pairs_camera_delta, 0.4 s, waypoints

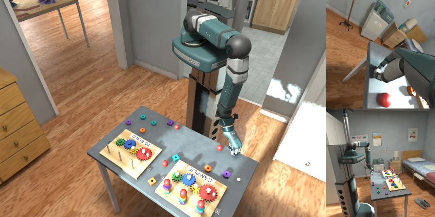R 375 233 1230, 2 74 67, 42 61 -68, 5, tips 15 34 125, 16 63 126, 7 44 74. Base. Camera 1020, -2 -74 -67

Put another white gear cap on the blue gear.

position x=-5 y=-11 z=-10 rotation rx=-0.1 ry=+0.0 rz=+0.2 grip=-5 thumb thumb_x=+1 thumb_y=+10 thumb_z=-3 index index_x=+1 index_y=-9 index_z=-3 middle middle_x=+0 middle_y=+0 middle_z=-3 | base forward=+0 left=+0 turn_left=+0.1
